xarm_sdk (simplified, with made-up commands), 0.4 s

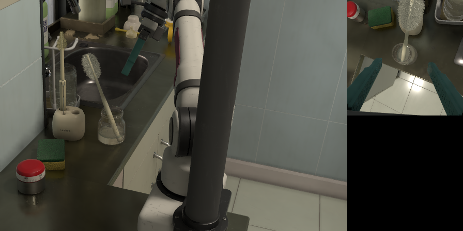R 263 -425 191, 31 36 -88, 25 -92 -29, 80. Camera -121 763 728, 18 -86 -47, -97 -25 8
arm.set_servo_cartesian([263.0, -425.2, 190.7, -161.9, -22.0, 8.1])
arm.set_gripper_position(850)

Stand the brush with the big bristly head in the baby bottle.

finish()
